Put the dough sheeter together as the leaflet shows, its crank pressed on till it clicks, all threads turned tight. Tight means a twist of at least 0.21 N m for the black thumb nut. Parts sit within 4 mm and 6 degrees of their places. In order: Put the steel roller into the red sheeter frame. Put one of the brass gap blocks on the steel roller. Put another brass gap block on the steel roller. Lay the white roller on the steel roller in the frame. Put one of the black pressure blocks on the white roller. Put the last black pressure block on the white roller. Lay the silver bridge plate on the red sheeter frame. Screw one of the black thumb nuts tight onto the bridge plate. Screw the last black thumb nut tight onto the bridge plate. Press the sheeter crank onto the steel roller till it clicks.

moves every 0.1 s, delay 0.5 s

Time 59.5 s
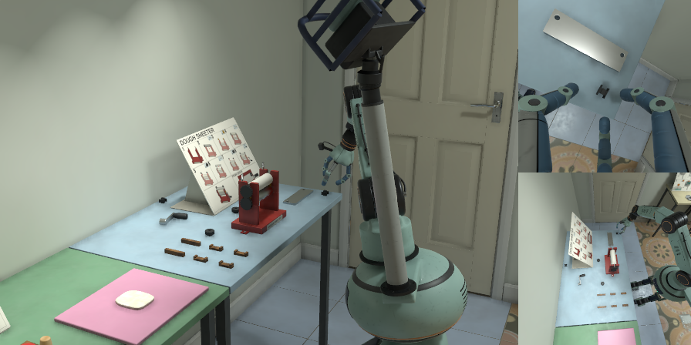C517 R569689839463590523553500585063t500449647i529517647m471517646e580596746

Rt500513500i494496502m506497502
hold
Ri494496502m506496502
Ri493496501m507496501
Ri492495500m508495500
Ri491495499m509495499
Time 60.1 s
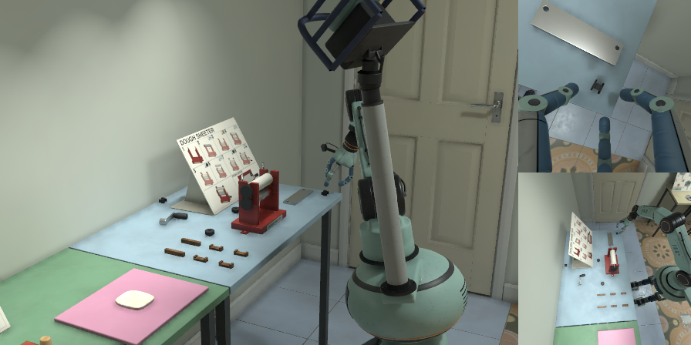C517 R570690840463590523553500585063t500450647i529517647m471517646e581598747

Ri490494498m510494498
hold
hold
Ri498499499
hold
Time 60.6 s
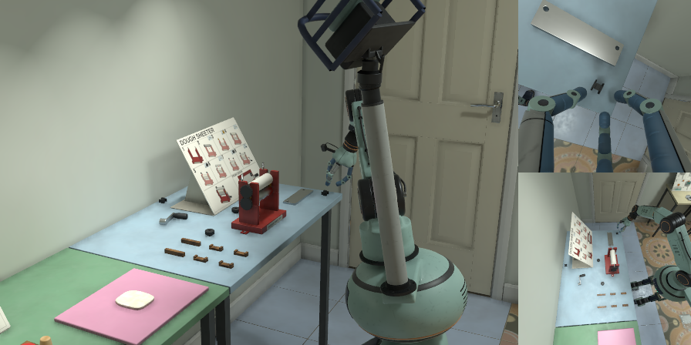C517 R570690840463590523553500585039t500462647i519511649m481511649e580598747

hold
R498503501
R497507501
R495512503
R493516504
R493517504
